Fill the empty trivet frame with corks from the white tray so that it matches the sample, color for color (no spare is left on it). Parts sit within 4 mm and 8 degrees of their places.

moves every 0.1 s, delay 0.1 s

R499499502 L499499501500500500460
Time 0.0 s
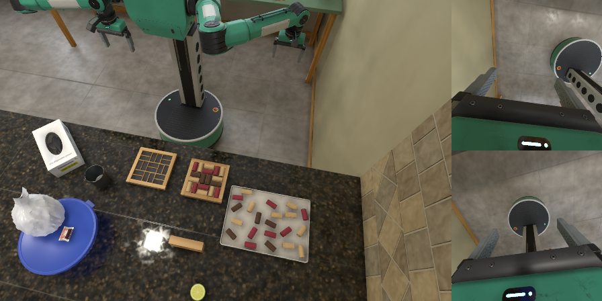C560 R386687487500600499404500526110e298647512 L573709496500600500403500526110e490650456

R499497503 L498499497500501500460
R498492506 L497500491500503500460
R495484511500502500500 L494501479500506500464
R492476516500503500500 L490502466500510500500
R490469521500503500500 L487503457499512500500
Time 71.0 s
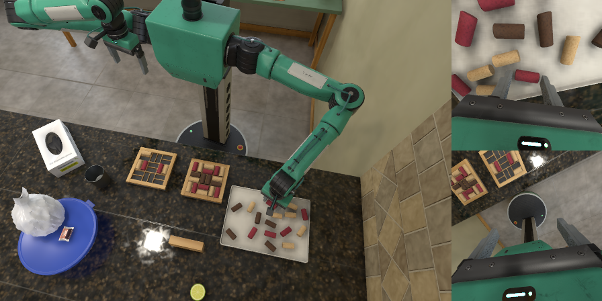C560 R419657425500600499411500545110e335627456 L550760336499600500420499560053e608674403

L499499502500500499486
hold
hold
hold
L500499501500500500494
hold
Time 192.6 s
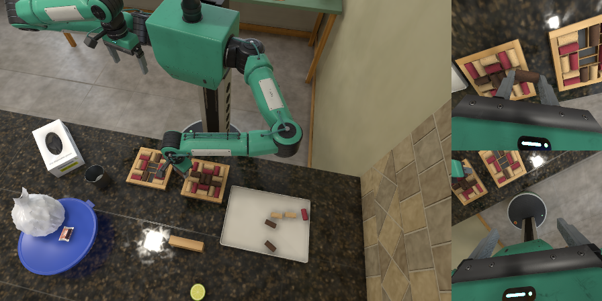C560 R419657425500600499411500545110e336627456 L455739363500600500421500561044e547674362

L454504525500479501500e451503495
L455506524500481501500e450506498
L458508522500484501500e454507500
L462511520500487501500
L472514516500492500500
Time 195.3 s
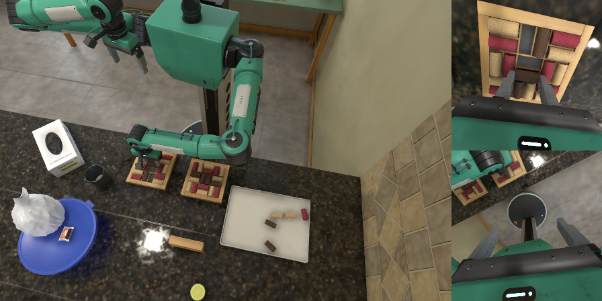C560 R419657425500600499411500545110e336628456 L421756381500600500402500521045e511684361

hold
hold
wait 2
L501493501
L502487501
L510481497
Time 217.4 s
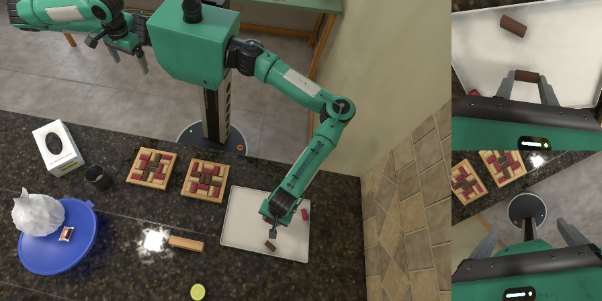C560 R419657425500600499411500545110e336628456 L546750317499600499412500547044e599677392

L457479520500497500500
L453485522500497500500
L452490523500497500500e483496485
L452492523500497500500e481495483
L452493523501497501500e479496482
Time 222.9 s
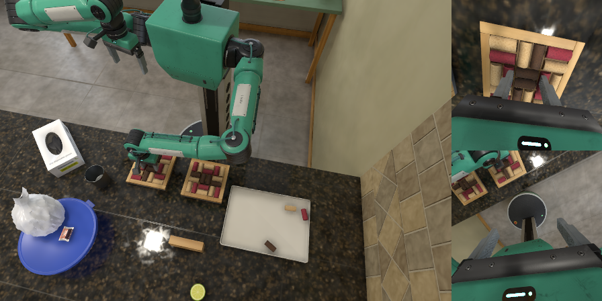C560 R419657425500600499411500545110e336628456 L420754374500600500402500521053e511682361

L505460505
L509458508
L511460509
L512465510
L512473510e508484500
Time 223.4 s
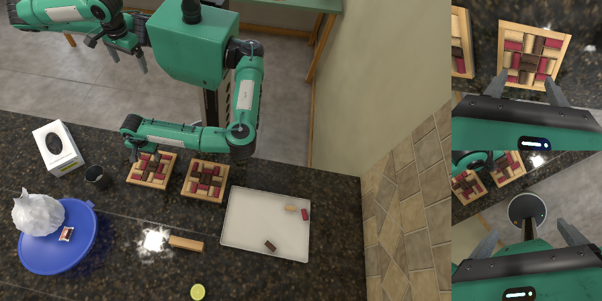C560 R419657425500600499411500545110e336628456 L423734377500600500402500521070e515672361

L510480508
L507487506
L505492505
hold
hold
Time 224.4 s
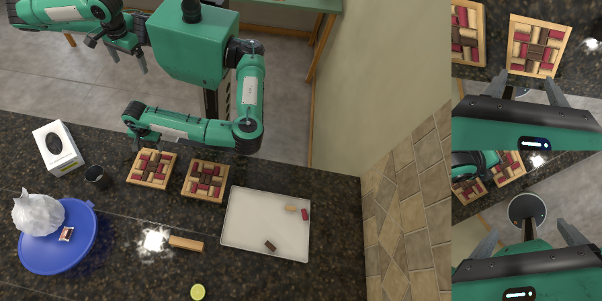C560 R419657425500600499411500545110e336628456 L428724381500600500402500521070e518666361

hold
hold
hold
hold
hold
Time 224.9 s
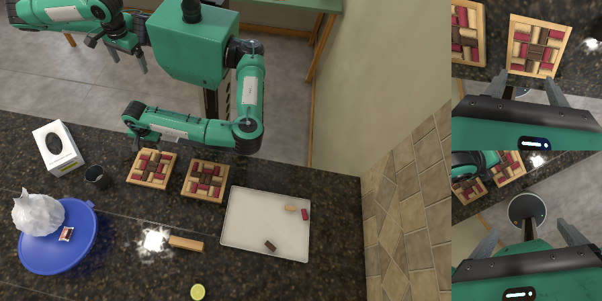C560 R419657425500600499411500545110e336628456 L428724381500600500402500521070e518666361

done
